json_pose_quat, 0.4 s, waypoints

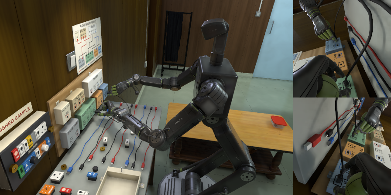R 686 -244 86, 93 2 -36, -2 100 0, 19, tips 15 24 124, 16 71 125, 6 44 74, -10 40 66, -22 39 59. L 664 14 80, 93 -5 -37, 0 99 -14, 16, tips 15 -24 124, 15 -68 125, 6 -44 74, -10 -40 65, -21 -39 59. Base. Camera 215 1097 794, 13 -88 -46, -98 -17 5
{"right": {"position": [0.686, -0.244, 0.086], "rotation": [0.567, -0.010, 0.824, 0.007], "gripper": 0.019, "thumb": [0.015, 0.024, 0.124], "index": [0.016, 0.071, 0.125], "middle": [0.006, 0.044, 0.074], "ring": [-0.010, 0.040, 0.066], "little": [-0.022, 0.039, 0.059]}, "left": {"position": [0.664, 0.014, 0.080], "rotation": [0.557, -0.040, 0.828, -0.057], "gripper": 0.016, "thumb": [0.015, -0.024, 0.124], "index": [0.015, -0.068, 0.125], "middle": [0.006, -0.044, 0.074], "ring": [-0.010, -0.040, 0.065], "little": [-0.021, -0.039, 0.059]}, "base": [0.000, 0.000, 0.000]}

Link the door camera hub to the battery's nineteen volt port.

{"right": {"position": [0.687, -0.244, 0.086], "rotation": [0.567, -0.009, 0.824, 0.006], "ring": [-0.010, 0.041, 0.066], "little": [-0.021, 0.039, 0.059]}, "left": {"position": [0.661, 0.017, 0.078], "rotation": [0.551, -0.071, 0.825, -0.101], "gripper": 0.011, "thumb": [0.015, -0.026, 0.124], "index": [0.015, -0.066, 0.125]}}
